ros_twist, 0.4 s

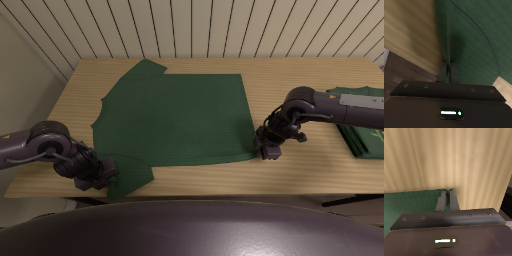R 372 -260 14, 1 0 -100, -100 -1 -1, 8. L 266 291 14, 1 0 -100, 50 -86 0, 8. Base. Head 0 58. Camera 121 0 605, 53 0 -85, 0 -100 0

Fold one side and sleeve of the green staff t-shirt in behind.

right_twist: {linear: {x: 0.011, y: 0.002, z: 0.001}, angular: {x: 0.00, y: 0.00, z: 0.00}}
right_gripper: {position: 0.002}
left_twist: {linear: {x: 0.005, y: -0.008, z: -0.001}, angular: {x: -0.01, y: 0.00, z: 0.00}}
left_gripper: {position: 0.001}
cmd_vel: {linear: {x: 0.000, y: 0.000}, angular: {z: 0.000}}
head: {pan: 0.00, tilt: 0.00}
